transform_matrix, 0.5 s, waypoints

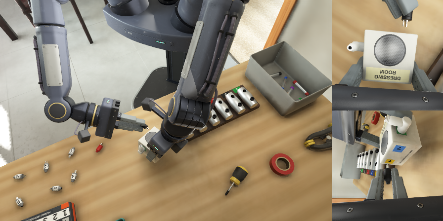R 521 159 78, -34 86 -39, 56 -15 -81, 13. L 557 242 64, 15 -31 -94, -94 24 -23, 70. Camera 733 384 648, -44 -26 -86, -43 90 -6
right matrix: 0.754 0.563 -0.338 0.521 0.495 -0.149 0.856 0.159 0.432 -0.813 -0.391 0.078; gripper: 0.013
left matrix: -0.300 -0.942 0.150 0.557 -0.918 0.243 -0.312 0.242 0.258 -0.231 -0.938 0.064; gripper: 0.070

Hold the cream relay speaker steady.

right matrix: 0.754 0.563 -0.337 0.523 0.495 -0.149 0.856 0.164 0.432 -0.813 -0.391 0.080; gripper: 0.000
left matrix: -0.366 -0.844 0.393 0.557 -0.901 0.216 -0.376 0.243 0.233 -0.492 -0.839 0.077; gripper: 0.060
